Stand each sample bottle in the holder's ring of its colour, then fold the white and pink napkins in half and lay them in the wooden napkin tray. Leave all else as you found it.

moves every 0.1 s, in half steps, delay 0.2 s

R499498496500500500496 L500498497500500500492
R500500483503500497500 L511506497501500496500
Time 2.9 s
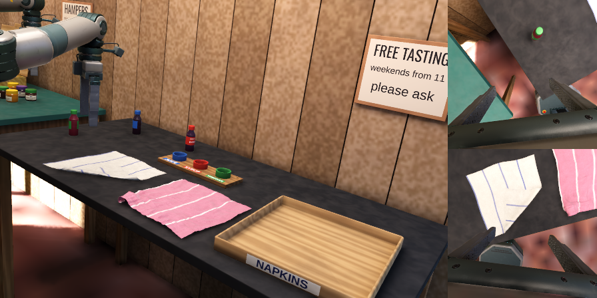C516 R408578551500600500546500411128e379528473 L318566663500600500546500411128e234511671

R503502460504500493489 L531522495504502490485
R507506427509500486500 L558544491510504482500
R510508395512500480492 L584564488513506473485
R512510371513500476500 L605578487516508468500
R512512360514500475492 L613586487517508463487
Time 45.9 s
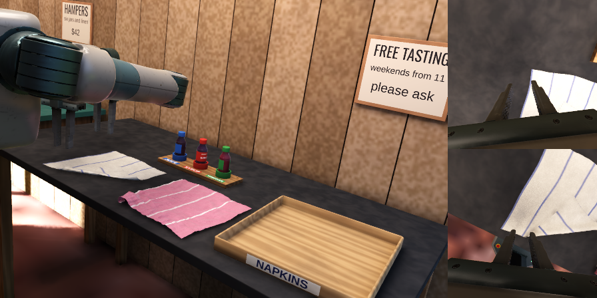C516 R383608567501600500593499463033e464548547 L404607619500600500593500463037e320537632

R470536504501544501500 L547536477500544500500
R472544505501540501500 L541544479501540499500
R479558501500528500500 L530558485501528499500
R486564503 L520564489
R493560498 L510560493
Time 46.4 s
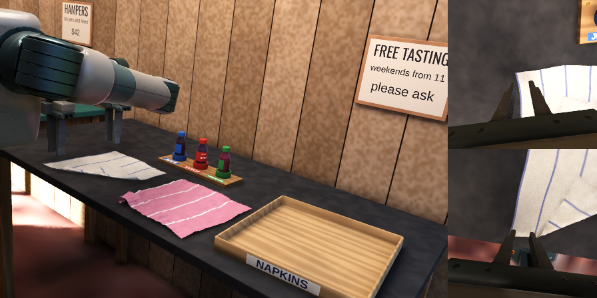C516 R377616569500600500579500438033e459554548 L412616615500600500579500438032e329541631

R499548499 L504548496
R500530497 L501528496
hold
L500504497
R500504497500500500497
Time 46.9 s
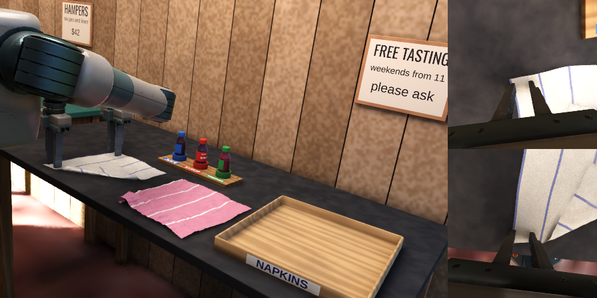C516 R376624569500600500577500436033e458559547 L414624614500600500577500436032e331546630

hold
hold
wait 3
R500504497500500500490 L500504497499500501490
R500502497500500500490 L500504497499500501490
R500502497500500500490 L500504497500500500490
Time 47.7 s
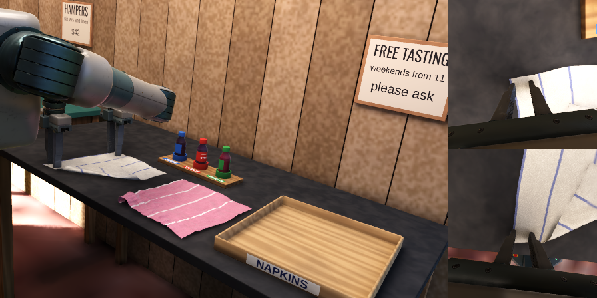C516 R376624569500600500577500436027e458559547 L413624614500600500577500436024e331546630

R501502496500500500490 L500504497499500499490
R501502496500500500491e500510497 L500504497499500499492
R501502496500498500494 L500504497500500500493
L499504499500500500495
R501502499500500500495
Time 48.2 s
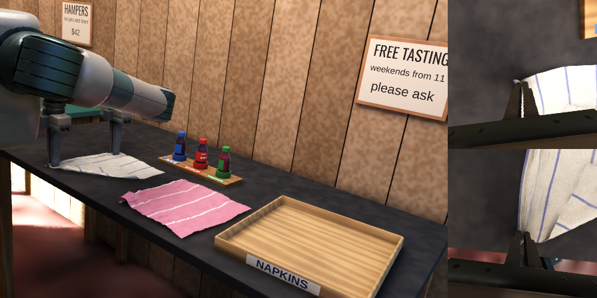C516 R376624569500600500577500436004e458560547 L414624614500600500577499436006e331546630

hold
hold
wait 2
R503478497 L500478497e503480503
R504450496 L501450496e504468504
R504410496 L504410496
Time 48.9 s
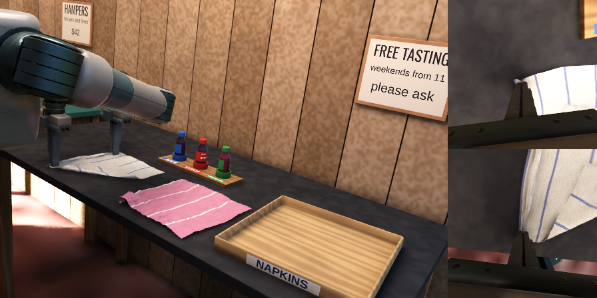C516 R376624569500600500577500436002e458560547 L414624614500600499577499436002e331546630

R504380493500498500500e510410519 L506378494501498501500
R506360494e511384520 L504358496
R504352496e507368518 L504350499
R504348499e507352513 L504348499
R504348499e504358504 L504348499e510448502
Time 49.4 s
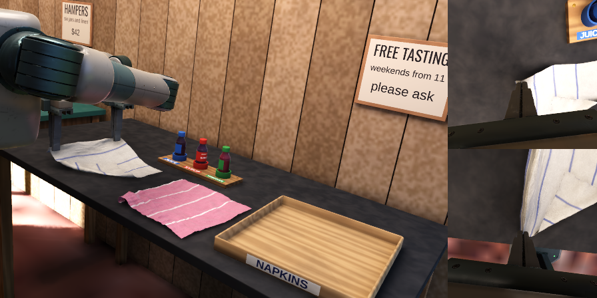C516 R377605569500600501577500437002e459542550 L414605614500600500577500437002e331534632

R503348497e503366497 L504348499e514418497
R504350496500498500500e503360489 L504350499
R511358492e507370482 L510356493500498500500
R519370485 L517370486
R530392474 L530392474e540432486
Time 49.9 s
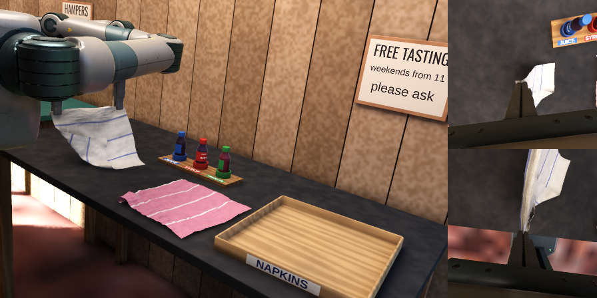C516 R378575569500600500578500437002e460514550 L415576615500600500578500437002e334518631

R543418464 L543418464e550428482
R551464458 L551464458e551448484
R557510453 L556510454
R561550448 L561550448
R567574446 L567574446
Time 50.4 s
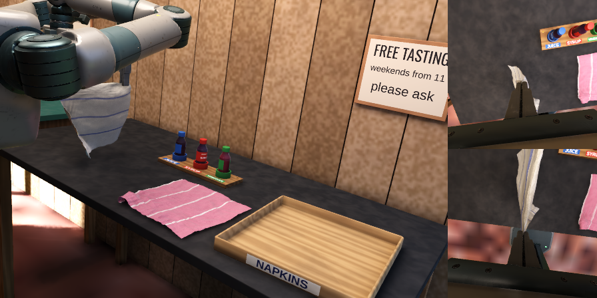C516 R385558564500600501578501437002e467504544 L422559609500600500578500437002e342506628

R573586440 L573586440
R577590436 L577590436
R579592432 L579592435
R579592432 L579592435
R577592433 L577594436
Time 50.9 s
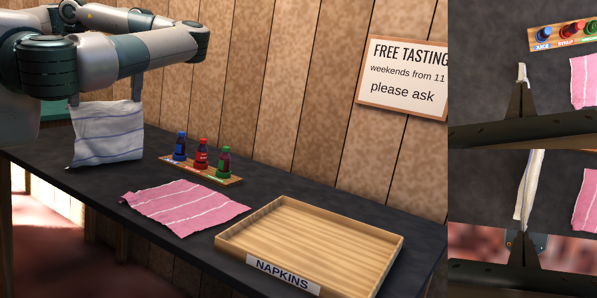C516 R398573553500600501578501437002e483516537 L436574598500600500578500437002e358514625

R573588437 L574590436
R562574446 L564576446
R549558455 L549558458
R529536472 L529536472
R514518486
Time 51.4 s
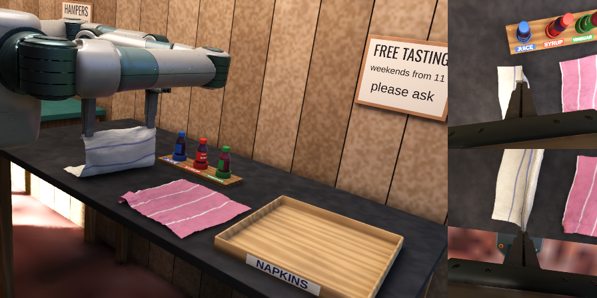C516 R413591541500600501578501437002e496530526 L450591586499600500578500437002e373523620

hold
hold
hold
hold
hold
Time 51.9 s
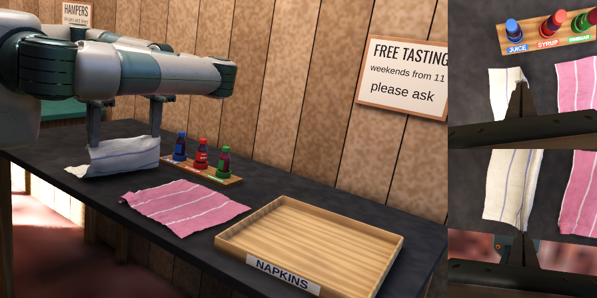C516 R416594538500600500578500437002e498532524 L453595584500600500578500437002e375525619

hold
L497498500e500496500
R497498500
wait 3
R484510513500502500500 L490508510500502500500
R470520529500506500500 L478518524500506500500
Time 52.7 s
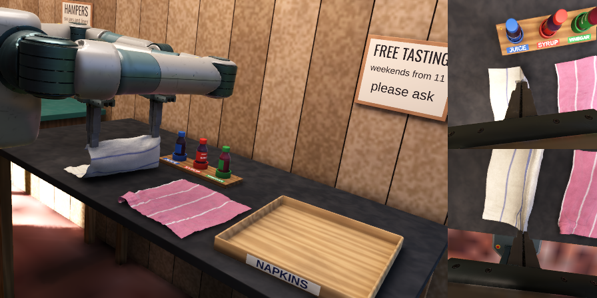C516 R416594539500600500578500437002e498531524 L453595584500600500578500437002e375524619

R451536550501510499500 L464532541500508500500
R437546567501512499500e438530554 L454544553501510499500
R430558574501510499500 L445556559501510499500
R428568573503508500500 L441564560501508499500
R436572563 L443570556
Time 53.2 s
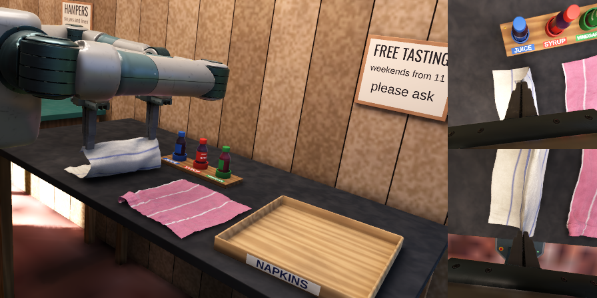C516 R408600547501600500575500434002e489536533 L448600591500600500575500434002e367528623

R444574552 L447572549
R454572542 L456570540
R461566532 L461566532501502501500
R469556525 L470556526
R476546518 L476546521
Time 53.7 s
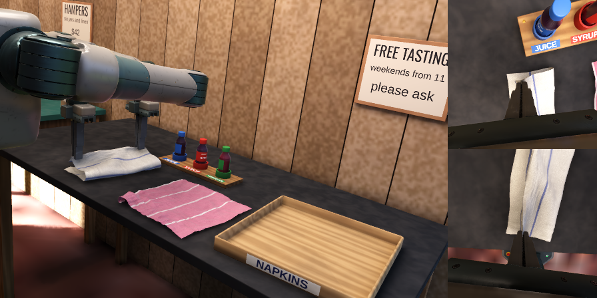C516 R397614559501600501573500431002e478546540 L438614601501600500573500432002e356536627

R484530513 L484528513
R491514506500500500520 L493514504501500499520
L497504500
hold
L499498499500500500500
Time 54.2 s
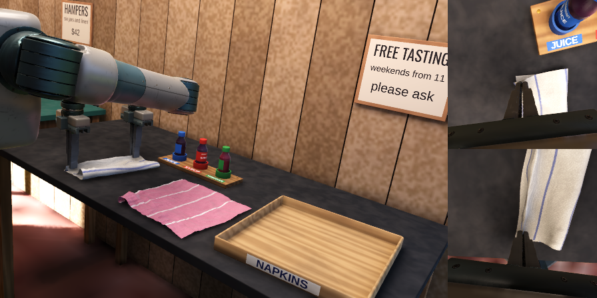C516 R393622562501600501573500432022e474550541 L434622605501600501573500432022e353540627

R501496496 L500494497
R504476493 L503476494
R513456487 L513456487
R536448465 L537448464e545470489
R562456440500502500507 L564456440499500501507
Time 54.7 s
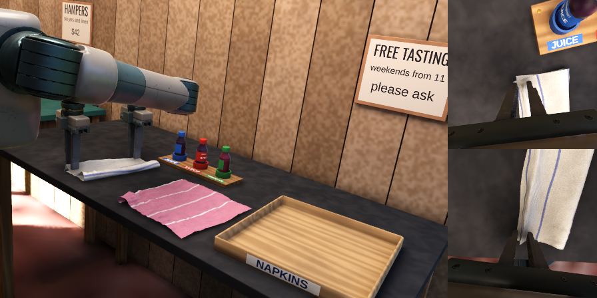C516 R393620562501600501573500432022e475549541 L434620605501600501573500432022e353538628

R582476420 L584476420
R589496413499502501508 L590494415500502503508
R577510425 L579508426
R557516441 L559514443
R534512464 L534512464
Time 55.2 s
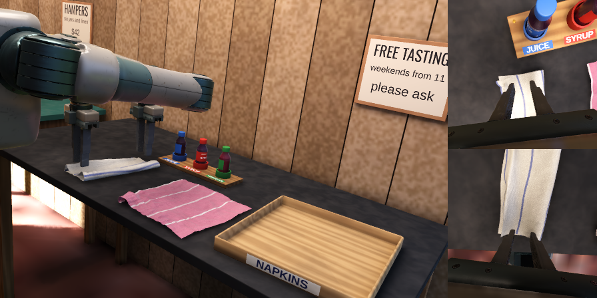C516 R406615550500600501572501431036e490546530 L447615593499600500572500431036e370536621

hold
hold
hold
hold
R503510500500502500500 L508508503499502499500
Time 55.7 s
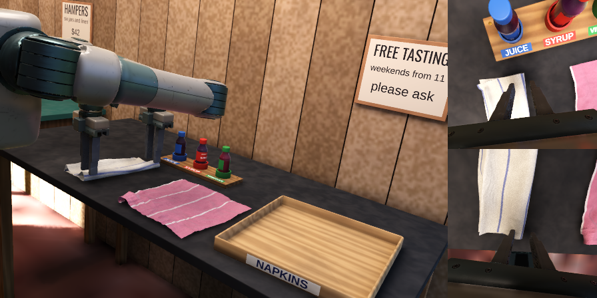C516 R412617544500600500572500431036e494547526 L453617587499600500572501431036e375537619

R506522503499504501500 L517518506
R507532504 L521528507499504499500
R506534506 L518534504
R503534503 L511534503
R500530500 L504530501
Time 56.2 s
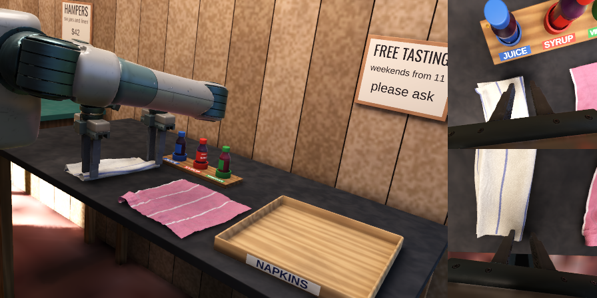C516 R413620545499600500571500430036e495550524 L455620588500600500571500430036e377540617

L501520501
R499510499
L499504499
hold
hold
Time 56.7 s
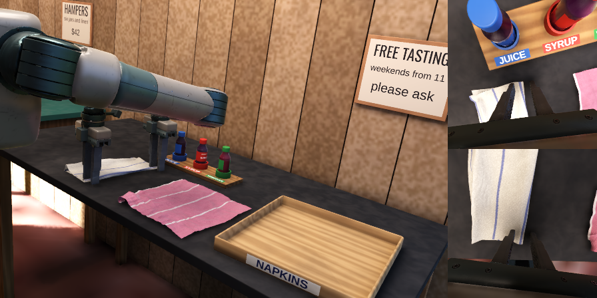C516 R413624545499600500571500430036e495553524 L457624588500600500571500430036e378542617

R499504499499500499464 L499504499500500500464
hold
hold
hold
hold
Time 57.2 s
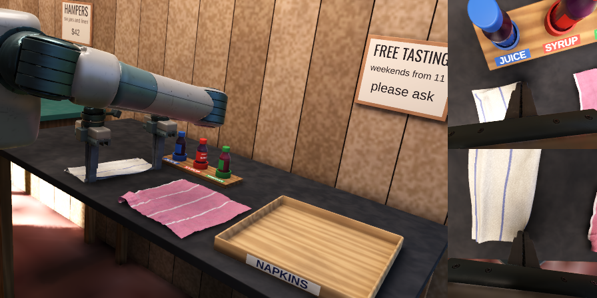C516 R413624545499600500571500430002e495553524 L457624588500600500571500430002e378542617

hold
R499480499 L497478497
R499450499 L497450497
R499410499 L499410499
R497380497 L499378499
R497362497 L497358497
R497354497 L496352499
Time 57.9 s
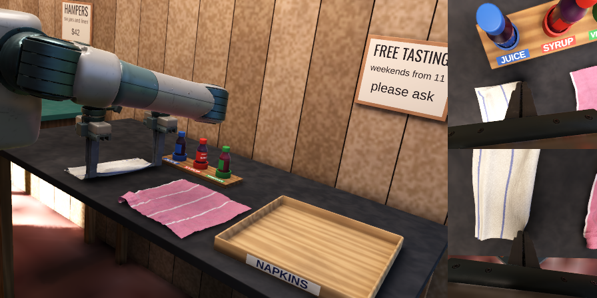C516 R413616545500600500571500430002e495545525 L457616588500600500571500430002e377536618

R497354497e501388507 L497352500e500444500
R497360497 L497358500e497418497
R497382497 L497382497e500424494
R497408497 L499406499
R499442496 L499444496
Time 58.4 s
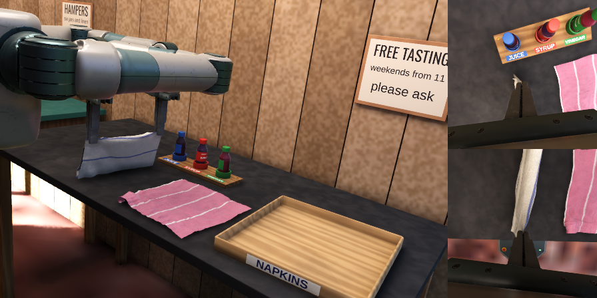C516 R413588545500600500571500430002e495524527 L456588589500600500571500430002e376520618

L499470499
hold
hold
hold
hold
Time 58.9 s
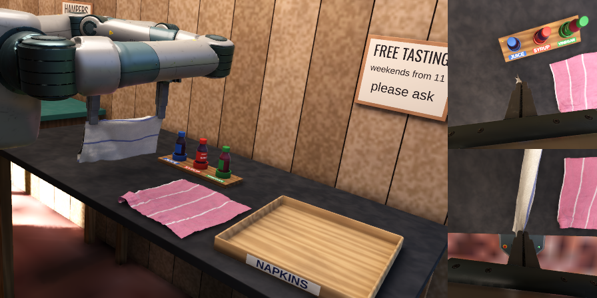C516 R413579545500600499571500430002e495519527 L456579589500600500571500430002e376515617

hold
B501497498
B502490494
B504481489
B506471483
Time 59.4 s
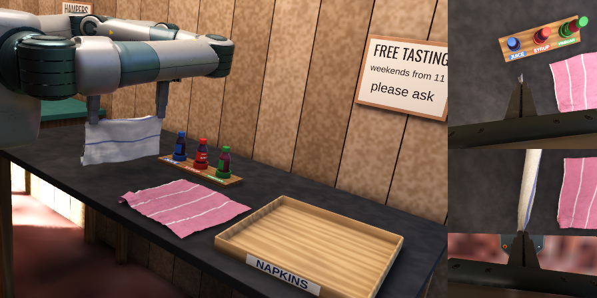C516 R414579545500600499571499429002e497518525 L457579588500600500571499429002e379515617

B507462477
B508453472
B510447468
B511442465
B511438462
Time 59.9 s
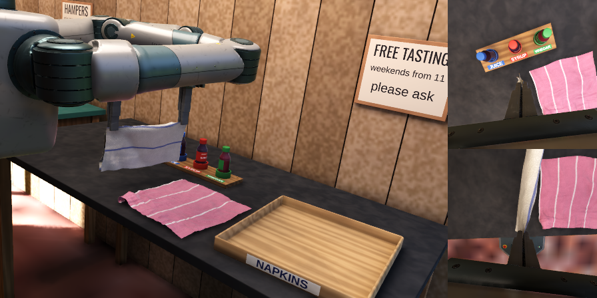C516 R437579531500600499565499424002e521519502 L484579570500600499565500424002e412515604

B511434461
B511433460
B511433459
B511434460
B511437462
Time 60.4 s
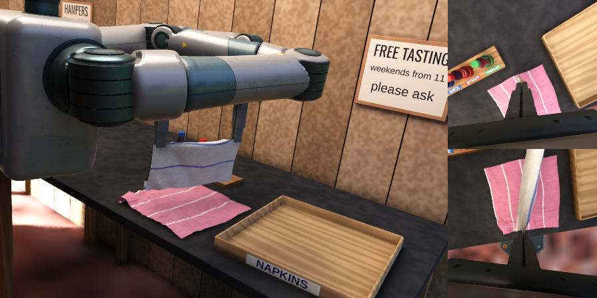C516 R476579501500600499553500415002e554518460 L528579533500600500553500415002e461515577

B511442465
B510448468
L496498501499500499500 B508455472
B507462477
B506471483
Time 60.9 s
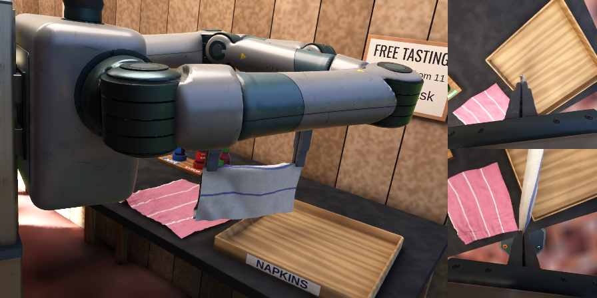C516 R507579469499600500541500409002e578519420 L563579494500600500541500409002e501515548

B504480488
B502490494
hold
hold
hold
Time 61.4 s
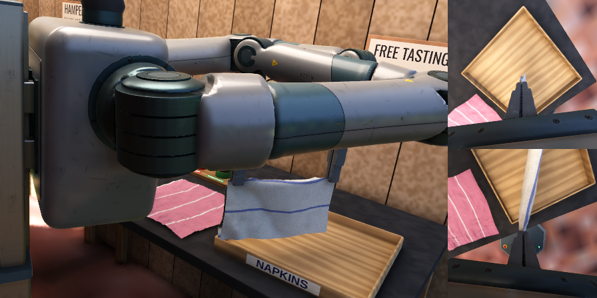C516 R517579456499600500537500407002e584519408 L574579479500600500537500407002e512515538

hold
hold
hold
hold
hold
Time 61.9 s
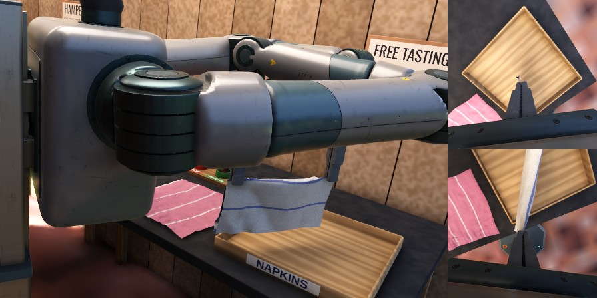C516 R516579457499600499537500407002e584519407 L574579479500600499537499407002e512515538

hold
hold
R524500488497494497500 L518496502497494497500
R554502475493486493500 L541496502493486493500
R590504460487478490500 L568494504487478490500
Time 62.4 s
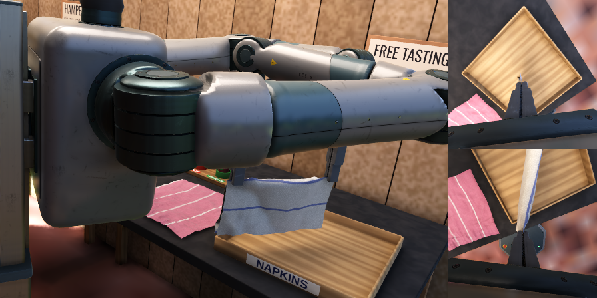C516 R516579457500600499537500407002e584519407 L574579479500600499537499407002e512515538

R615504449483472486500e522482420 L586494505483472486500
R629504444480468483500e522462408 L596494507480468483500
R638502441479466481500e517444405 L599496507479466481500
R642500442479466481500e511444408 L598496506479464481500
R645498442479464481500e505440411 L598498506480464480500
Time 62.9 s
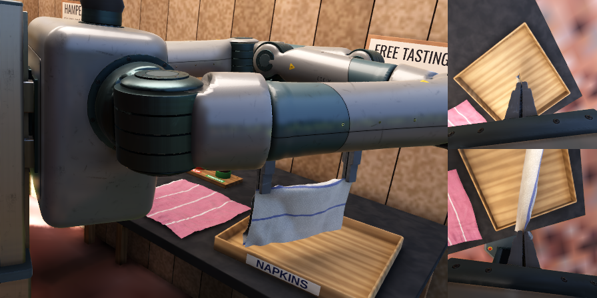C516 R536580449508599491551488415002e588514392 L588578480508599490551487415002e514518536

R648496445479464481500e501444418 L598498506480464480500
R648496445479464481500e501462424 L596500504480464480500
R649496447479464481500e497462431 L592504503479464481500
R645500448479464481500e495468441 L588510501479464481500
R629518458479468481500e499484456 L576528501480468483500
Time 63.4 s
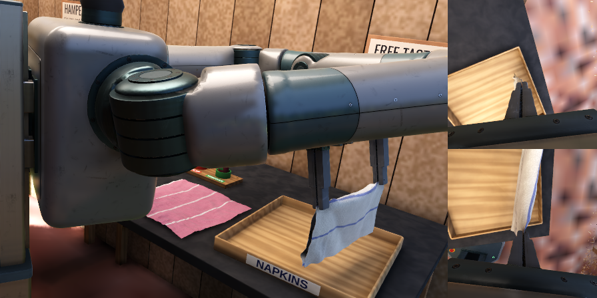C516 R565580437522595481567470432002e589505375 L608578481523595480567470432002e517523532

R605538467482474481500e502506482 L562548501482474481500
R562568484486484483500 L534574506486484483500
R521588502489490486500 L506592511489492486500
R480594520492496486500 L474594522492496486500
R453588532494498489500 L453588532493498490500
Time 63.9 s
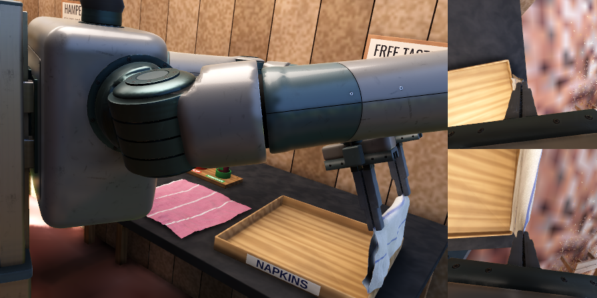C516 R587587430537589474574455450002e589506371 L621587481537589474574455450002e517533533

R439580537494500491500 L439580537494500491500
R433574540496500493500 L434574539494500491500
R436568540 L434568539
R437564539 L437564536
R439560537 L439560537
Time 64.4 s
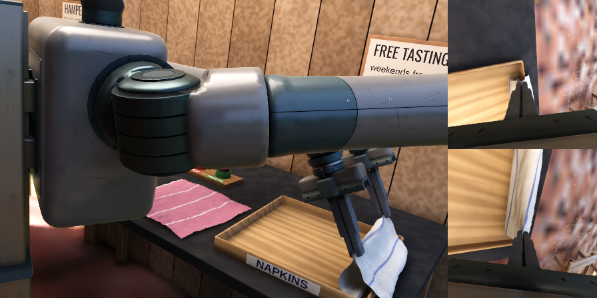C516 R578604436543585470571448453002e589517390 L612604487544585471571447453002e505545546

R440558536 L440556536
R442550535 L440550536
R443542533 L443544533
R447532532 L449532530
R454522528e479510556 L454522525
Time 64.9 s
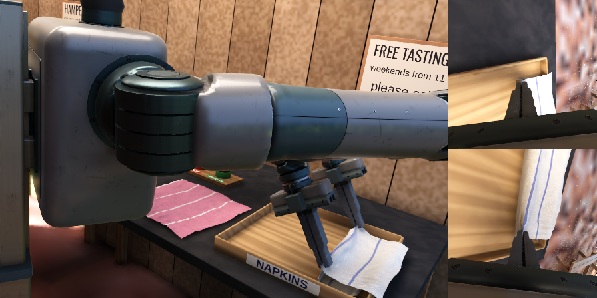C516 R567616444544585470571447453002e586527404 L601616495545584471570446453002e494552555

R469512517e481498541 L469510517
R483504508
hold
L497498500
L499498499
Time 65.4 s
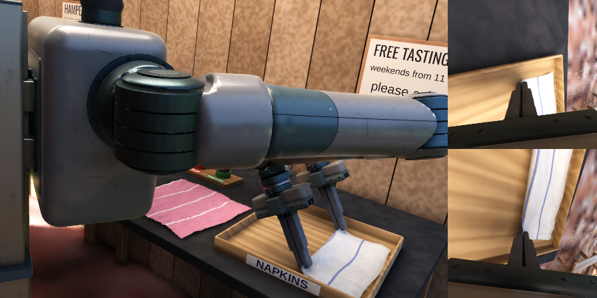C516 R560620449544585470571447453002e583528412 L594620499545584470570446453002e489554558

hold
hold
R499498499499500499518 L499498499500500500518
hold
hold
